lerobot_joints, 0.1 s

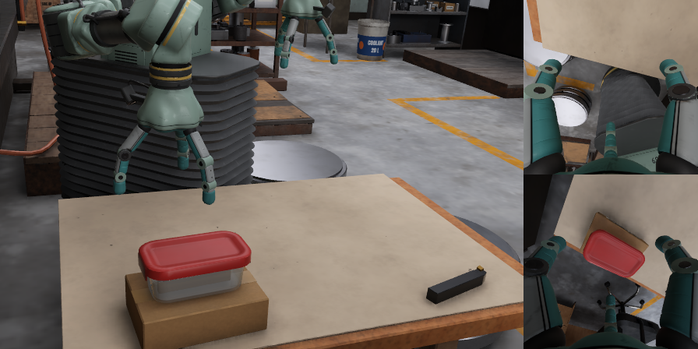R joints 95 64 -82 50 -141 128 71, 486 -623 237, -1 2 -100, 65 76 0, 136, tips 0 -76 146, 66 38 147, -66 38 146. L joints 115 5 -93 85 -101 111 -46, 449 -55 339, 0 0 -100, 0 -100 0, 142, tips 0 82 147, 71 -41 147, -71 -41 147. Torso joints 29. Camera 954 -1299 580, -39 84 -37, 89 44 6
{"right_j1.pos": 95.5, "right_j2.pos": 63.7, "right_j3.pos": -82.2, "right_j4.pos": 50.4, "right_j5.pos": -141.0, "right_j6.pos": 127.6, "right_j7.pos": 71.5, "right_grip.pos": 96, "right_thumb_x.pos": 0.0, "right_thumb_y.pos": -76.3, "right_thumb_z.pos": 146.3, "right_index_x.pos": 66.3, "right_index_y.pos": 37.9, "right_index_z.pos": 146.7, "right_middle_x.pos": -65.9, "right_middle_y.pos": 37.6, "right_middle_z.pos": 146.5, "left_j1.pos": 115.3, "left_j2.pos": 4.5, "left_j3.pos": -93.0, "left_j4.pos": 85.2, "left_j5.pos": -101.1, "left_j6.pos": 111.3, "left_j7.pos": -45.9, "left_grip.pos": 100, "left_thumb_x.pos": 0.0, "left_thumb_y.pos": 82.0, "left_thumb_z.pos": 146.6, "left_index_x.pos": 71.1, "left_index_y.pos": -41.1, "left_index_z.pos": 146.5, "left_middle_x.pos": -71.1, "left_middle_y.pos": -41.1, "left_middle_z.pos": 146.5, "t1.pos": 29.1}

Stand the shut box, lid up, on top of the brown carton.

{"right_j1.pos": 95.8, "right_j2.pos": 63.8, "right_j3.pos": -82.5, "right_j4.pos": 50.6, "right_j5.pos": -141.2, "right_j6.pos": 128.2, "right_j7.pos": 71.2, "right_grip.pos": 96, "right_thumb_x.pos": 0.0, "right_thumb_y.pos": -76.4, "right_thumb_z.pos": 146.1, "right_index_x.pos": 66.5, "right_index_y.pos": 37.8, "right_index_z.pos": 146.5, "right_middle_x.pos": -65.8, "right_middle_y.pos": 37.7, "right_middle_z.pos": 146.5, "left_j1.pos": 115.3, "left_j2.pos": 4.5, "left_j3.pos": -93.0, "left_j4.pos": 85.2, "left_j5.pos": -101.1, "left_j6.pos": 111.3, "left_j7.pos": -45.9, "left_grip.pos": 100, "left_thumb_x.pos": 0.0, "left_thumb_y.pos": 82.0, "left_thumb_z.pos": 146.6, "left_index_x.pos": 71.1, "left_index_y.pos": -41.1, "left_index_z.pos": 146.5, "left_middle_x.pos": -71.1, "left_middle_y.pos": -41.1, "left_middle_z.pos": 146.5, "t1.pos": 29.1}
